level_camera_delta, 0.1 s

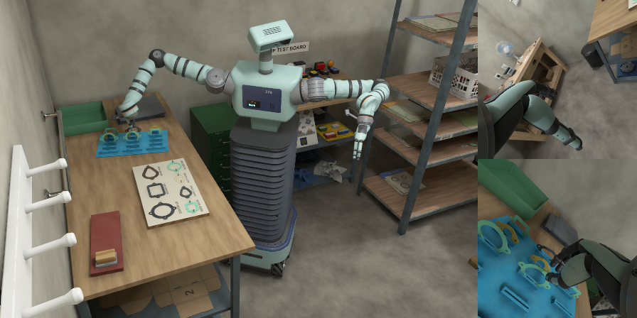R -540 1024 1871, -2 99 11, -15 -11 98, 12, tips 13 27 104, 18 51 105, 3 52 105. L 496 902 1455, 0 100 0, 28 0 96, 81, tips 13 10 103, 18 -89 104, 3 -89 105. Base. Camera 1126, 1 54 84, 100 -1 0

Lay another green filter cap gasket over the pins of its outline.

R494513506501498500499t500500500i500500500m500500500 L500500500 B500500500
